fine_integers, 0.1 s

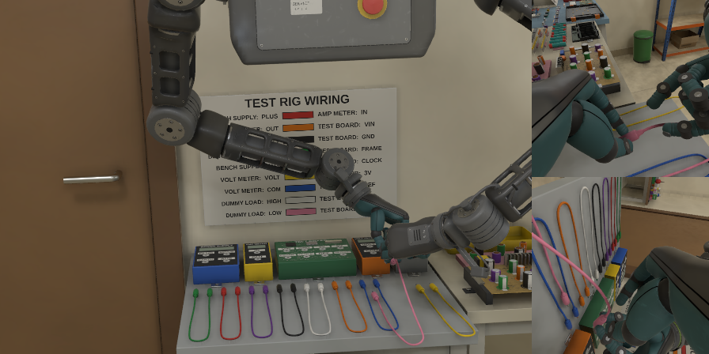R 69 -140 119, 87 0 -50, 0 100 0, 13, tips 15 27 124, 15 66 125, 6 44 74, -10 40 66. L 123 -140 98, -50 0 -87, -1 100 0, 0, tips 14 -34 125, 16 -54 126, 6 -44 67, -10 -41 60. Base. Camera -1296 153 610, 97 -3 -23, -4 -100 -4
6866,-13981,11891,47,20949,-7,1295,1535,2712,12428,1542,6641,12507,613,4374,7437,-1010,3990,6618,12345,-13999,9771,109,-26171,0,20,1440,-3398,12456,1629,-5444,12561,625,-4393,6702,-997,-4141,5953,0,0,0

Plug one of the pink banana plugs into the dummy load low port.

6832,-13961,11906,49,20952,-9,1306,1544,2703,12430,1524,6683,12512,607,4367,7438,-1009,3990,6627,12333,-14000,9721,121,-26172,-5,0,1571,-4369,12177,1745,-4658,12273,620,-4387,6682,-996,-4149,5956,2,5,-3
